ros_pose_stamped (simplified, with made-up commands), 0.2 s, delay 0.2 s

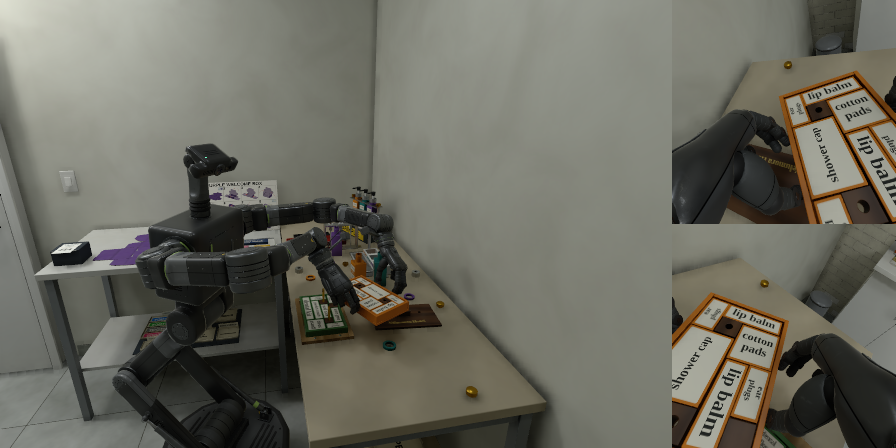R 516 -7 127, 19 24 -95, 70 -71 -4, 49, tips 14 15 125, 24 79 126, 6 79 125, -10 40 66, -22 39 60. L 613 118 128, -20 -24 -95, -87 50 5, 50, tips 14 -15 124, 24 -80 125, 6 -79 125, -10 -40 66, -21 -39 60. Base. Camera 753 -970 719, -26 91 -32, 96 28 0
right_pose: {position: {x: 0.5159, y: -0.0074, z: 0.1271}, orientation: {x: -0.915, y: -0.373, z: -0.133, w: 0.077}}
right_gripper: {position: 0.0492}
right_thumb: {thumb_x: 0.0141, thumb_y: 0.0151, thumb_z: 0.1251}
right_index: {index_x: 0.0235, index_y: 0.0794, index_z: 0.1260}
right_middle: {middle_x: 0.0061, middle_y: 0.0793, middle_z: 0.1254}
right_ring: {ring_x: -0.0101, ring_y: 0.0399, ring_z: 0.0662}
right_little: {little_x: -0.0216, little_y: 0.0389, little_z: 0.0597}
left_pose: {position: {x: 0.6125, y: 0.1180, z: 0.1284}, orientation: {x: 0.497, y: -0.853, z: 0.057, w: 0.148}}
left_gripper: {position: 0.0497}
left_thumb: {thumb_x: 0.0142, thumb_y: -0.0146, thumb_z: 0.1244}
left_index: {index_x: 0.0235, index_y: -0.0796, index_z: 0.1253}
left_middle: {middle_x: 0.0062, middle_y: -0.0790, middle_z: 0.1253}
left_ring: {ring_x: -0.0095, ring_y: -0.0400, ring_z: 0.0660}
left_little: {little_x: -0.0211, little_y: -0.0389, little_z: 0.0596}
base: {forward: 0.0000, left: 0.0000, turn_left: 0.000}

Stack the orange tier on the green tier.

right_pose: {position: {x: 0.5184, y: -0.0023, z: 0.1306}, orientation: {x: -0.914, y: -0.373, z: -0.141, w: 0.080}}
right_gripper: {position: 0.0474}
right_thumb: {thumb_x: 0.0261, thumb_y: 0.0160, thumb_z: 0.1240}
right_index: {index_x: 0.0255, index_y: 0.0773, index_z: 0.1252}
right_middle: {middle_x: 0.0061, middle_y: 0.0788, middle_z: 0.1255}
right_ring: {ring_x: -0.0101, ring_y: 0.0400, ring_z: 0.0666}
right_little: {little_x: -0.0214, little_y: 0.0389, little_z: 0.0597}
left_pose: {position: {x: 0.6062, y: 0.1097, z: 0.1296}, orientation: {x: 0.492, y: -0.855, z: 0.059, w: 0.154}}
left_gripper: {position: 0.0511}
left_thumb: {thumb_x: 0.0244, thumb_y: -0.0120, thumb_z: 0.1249}
left_index: {index_x: 0.0265, index_y: -0.0780, index_z: 0.1253}
left_middle: {middle_x: 0.0062, middle_y: -0.0789, middle_z: 0.1253}
left_ring: {ring_x: -0.0096, ring_y: -0.0400, ring_z: 0.0653}
left_little: {little_x: -0.0209, little_y: -0.0389, little_z: 0.0596}
base: {forward: -0.0127, left: 0.0064, turn_left: -0.015}
